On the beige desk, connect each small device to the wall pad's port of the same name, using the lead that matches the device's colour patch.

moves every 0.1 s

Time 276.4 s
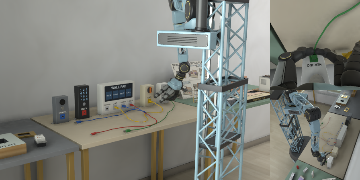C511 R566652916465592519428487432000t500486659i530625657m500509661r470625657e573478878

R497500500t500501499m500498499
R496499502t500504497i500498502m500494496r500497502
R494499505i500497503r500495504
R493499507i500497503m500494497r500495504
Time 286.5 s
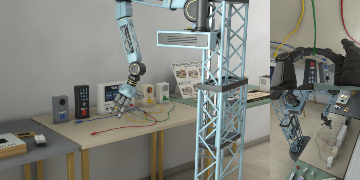C511 R479643802462592506470494405009t500481657i530594676m500513660r470594677e485468822

R489502538500518500500
R488503540501518500500
R487505541501518500500
R485510541500518500500e506505510
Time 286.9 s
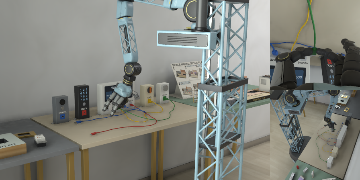C511 R473645820465592516446494416009t500481657i530594676m500513660r470594677e489467827

R484516539500517500500e503512508
R487518530501512500500e500515505
R490516519501507500500
R495509508
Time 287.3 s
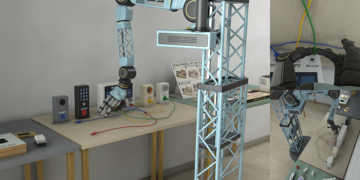C511 R468652831468592521433494426009t500481657i530594676m500513660r470594677e490473830

hold
R500500500500500500500t500521487m500467475
Rt500518489i500496502m500471480r500496501
R499499501t500515491i500492503m500475484r500494502
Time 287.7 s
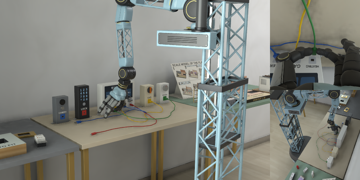C511 R468652832468592521433494426009t500481657i530593677m500513660r470593677e490474830

R493498509502500499500t500512494i500493503m500480489r500494502
R487497516503500499500t500510495i500499500m500482490r500499501
R487498515t500511494i500504499m500481489r500503499
R491499511i500505498m500482490
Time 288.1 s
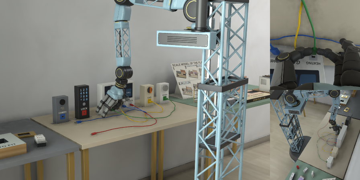C511 R463651837469592524433496426009t500481657i530590678m500513660r470590678e488473828

R494500508i500504498r500503498
R495500506i500503499r500503499
R496500504
R497500504
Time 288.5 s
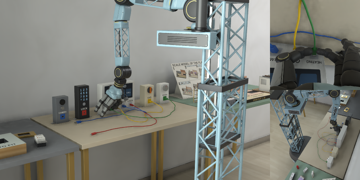C511 R462651839469592524433496426009t500481657i530594677m500514660r470594677e488472828

R496500505t500513493i500501500m500479487
R496500505t500515492m500475484
Rt500517490m500472481
Rt500519488m500469478
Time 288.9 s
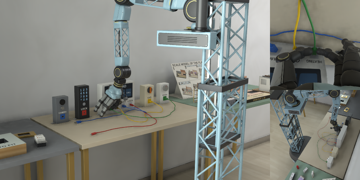C511 R461651840469592524433496426009t500481657i530595677m500513660r470594677e488472828

R498500503t500521487m500467475
Rt500522486m500465473
Rt500517490m500472481
R499500502t500506497m500489495
R499500501t500499500m500499500
R500500500m500500501
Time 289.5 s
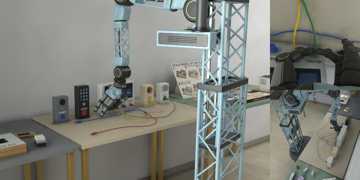C511 R461651840469592524433496426012t500480657i530595677m500515661r470594677e488472828

Rt500499500m500500499
Rt500499499m500500499
R501500500t500497500m500502499
R505500497499502500500t500495500m500503500
R509501493499504499500m500503499e500500500
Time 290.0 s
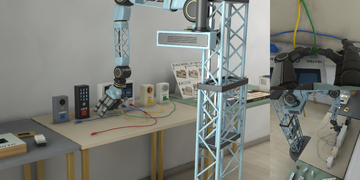C511 R462651839469592524432496427017t500478657i530595677m500518661r470594677e488472828

R511502492499505499500t500496500m500501500
R509503493499505500500
R504502496t500500501i500510495m500501500r500510495
hold
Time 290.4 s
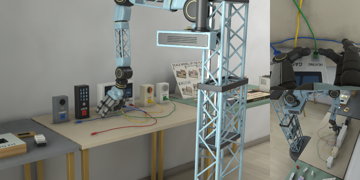C511 R465652837471593525428496431021t500475657i530597676m500519660r470596676e488473828

R500500499500501500500t500502501i500516491r500517490
Rt500503501i500515490m500501500r500516490
Ri500513491r500516489
Ri500511492r500511491
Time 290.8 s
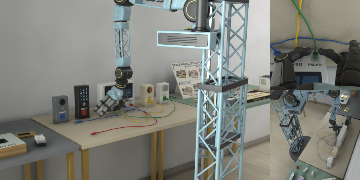C511 R465652836471593525427496432020t500477658i530616664m500520660r470617664e487473827

Rt500502500i500509492m500498500r500508493
R499500499t500504500m500495500
R498501499t500505500m500495500
R498501499m500495500
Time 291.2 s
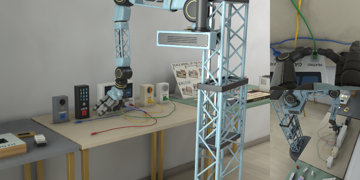C511 R465652836471593525427496432013t500481658i530621661m500516660r470624657e487473827

Rt500504500i500504496m500495500
Rt500503500m500495500
R499500500t500504500m500495500
R499500499t500504500m500495500
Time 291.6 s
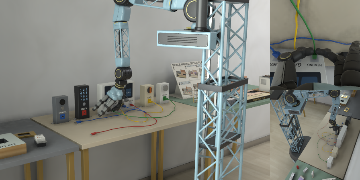C511 R464652836471593525427496432003t500485658i530620661m500511660r470624657e487473827

R499500499t500505500m500495500
R498499500t500500499m500499499
R497499501t500508495i500503497m500488493r500497503
R495499504t500513491i500499501m500479486r500493506
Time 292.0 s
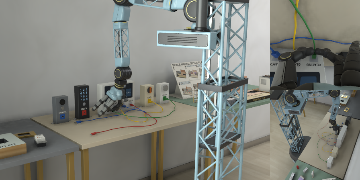C511 R464652836471593525427496432000t500486658i530619662m500509660r470624657e487473826

R494499506t500518488i500496504m500473480
R493499509500500500500t500519487i500494505m500471478r500492506
R492499511t500520487i500493505m500469476r500492506
R491499513t500520485i500493505m500468474r500492506
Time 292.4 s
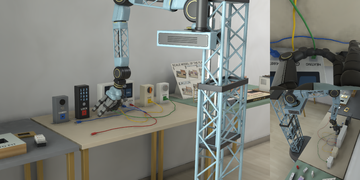C511 R463652836472593524427496432000t500489656i530613667m500506658r470614665e486473826

R490499514t500518488m500471478r500492505
Rt500516490i500496502m500474481r500492505
Rt500514491i500499501m500476484
Rt500512493i500499500m500479487r500496502
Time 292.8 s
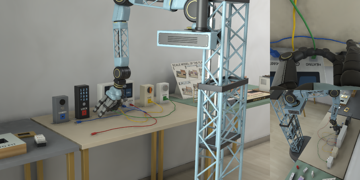C511 R463652836472593524427496431000t500489656i530608670m500506658r470605671e486473826

Rt500510495i500500499m500482490r500499500
R490499513t500509495i500504497m500484491r500501499
R495500508t500504497i500510493m500491494r500507496
R499500502t500496500m500503499r500514491
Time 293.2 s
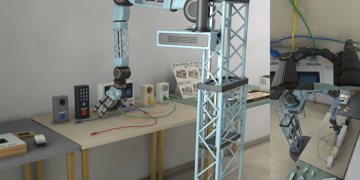C511 R463652836472593525427496432000t500489656i530608670m500506658r470606671e486473825

R500500500t500491502i500516488m500511502r500517488
R502499498t500491502m500512502r500514489
R504492493t500492501m500510502
R503484486t500496501i500507493m500504501e500485495
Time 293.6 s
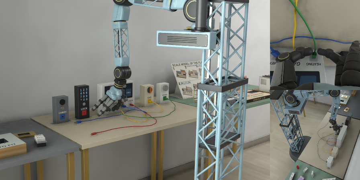C511 R463652836472593525427496432013t500481658i530619662m500517660r470622659e486472825

R500478475t500499500i500505496
R497478464499499500500i500505496m500499500
R488484459
R479494458i500501499e481494464
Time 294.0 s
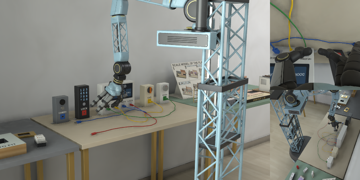C511 R461643821471593524428495431017t500479658i530624658m500519660r470624657e483464816

R472499460500500500500i500501499e480500462
R468501462499499501500e481501461
R464501466e483501462
R461501470e485502463
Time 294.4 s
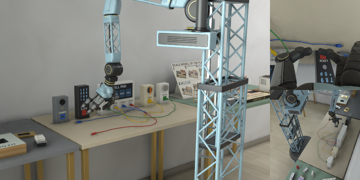C511 R448643805470593523428494431016t500479658i530623658m500519660r470624657e475464800

R458501474e486502462
R456502478499499501500e487505462
R455505483e489508467
R456509489e490514471
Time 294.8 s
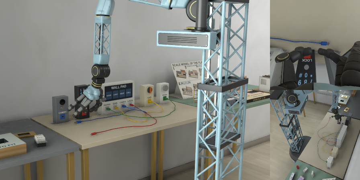C511 R429644795469593522429493430016t500479658i530623658m500519660r470624657e469466784

R466512493e492516479
R479513496500499501500e494517488
R491508498e497511496
Re500503503
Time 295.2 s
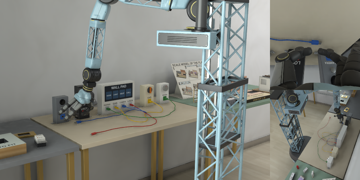C511 R418649793469593521429492430016t500479658i530623658m500519660r470624657e466472776

hold
hold
R500500500
hold
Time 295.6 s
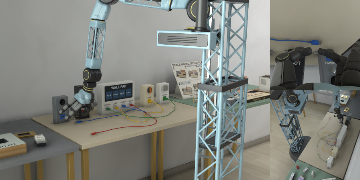C511 R418649793468592521429492430016t500479658i530623658m500519660r470624657e466472777

R497503504t500503500m500496500
R491508510500501500500t500505500m500495500
R487512514
R487512513t500505497i500499500m500491495r500498502
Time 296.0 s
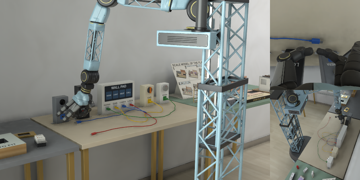C511 R414652797469592521429492430007t500483658i530623658m500514660r470624657e466476777

R491514509t500499500i500501499m500499500r500501500
R496518506500501501500t500501499m500497499r500499500
R501517500t500507497i500501499m500489495r500497503
R503507496t500501501i500504496m500502501r500502498
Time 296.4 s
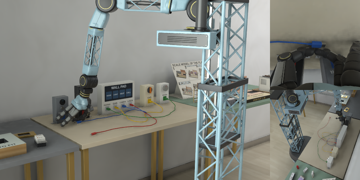C511 R413659798468592522428492431000t500486656i530620661m500506657r470620661e465484777

R506500493
R509499489r500504496
R512501485r500503497
R514500481r500503497
